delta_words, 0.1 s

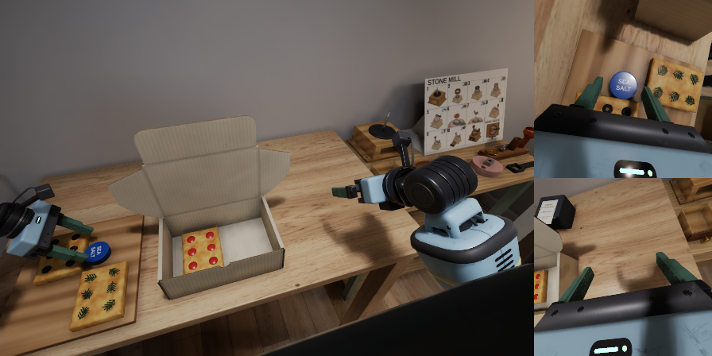R 215 409 413, -20 70 69, 96 0 28, 110. L -434 517 333, 51 84 18, 34 -1 -94, 68. Base. Camera 585, 0 68 73, 100 0 0

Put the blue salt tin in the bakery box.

L right 3 down 7 cw 1 B500500500
